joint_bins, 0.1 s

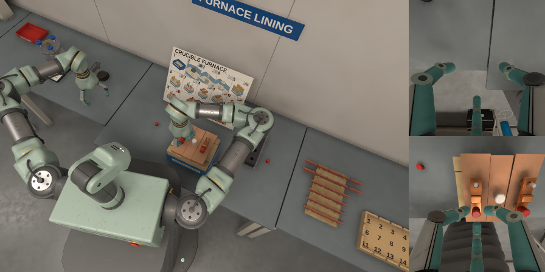R joints 95 31 -92 127 -121 108 15, 375 -102 968, 0 -2 -100, -70 -72 1, 31, tips 0 -23 146, 20 12 146, -20 12 146. L joints 101 53 -108 91 -113 97 -67, 525 357 941, 0 0 -100, 29 -96 0, 90, tips 0 54 147, 46 -27 147, -46 -27 147. Torso joints 359. Base. Camera -88 -235 1953, 45 4 -89, 19 -98 6

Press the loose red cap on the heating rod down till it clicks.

128 129 129 128 128 128 128 54 128 128 128 128 128 128 128 128 128 128 128 128 128 128 128 128 163 128 128 128 128 128 128 128 128 128 128 128 128 128
